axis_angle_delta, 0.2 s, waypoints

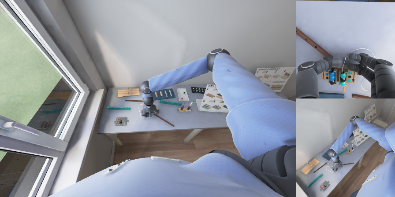R 572 -68 18, 5 -8 -100, 4 100 -8, 14, tips 0 -19 158, 15 17 160, -15 18 160. Camera 132 -11 845, 61 -5 -79, -9 -100 0

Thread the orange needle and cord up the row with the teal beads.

position: -0.1 0.0 2.1; gripper: 1.5; thumb: 0.0 -0.1 0.1; index: 0.0 0.0 0.0; middle: 0.0 0.0 0.0
